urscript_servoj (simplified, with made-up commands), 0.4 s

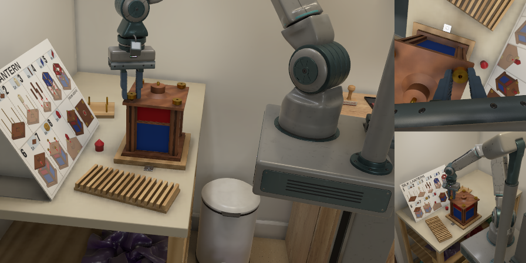R joints 36 35 52 112 -36 50 -85, 517 35 193, -1 0 -100, 86 50 -1, 25. Torso joints 550. Base. Camera 171 1045 619, 14 -89 -44, -98 -20 8
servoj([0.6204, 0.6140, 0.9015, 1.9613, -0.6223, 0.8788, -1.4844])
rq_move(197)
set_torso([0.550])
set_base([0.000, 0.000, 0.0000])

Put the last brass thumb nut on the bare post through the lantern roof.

servoj([0.4471, 0.5240, 0.6575, 1.9584, -0.4298, 0.8136, -0.6642])
rq_move(220)
set_base([0.000, 0.000, -0.0004])
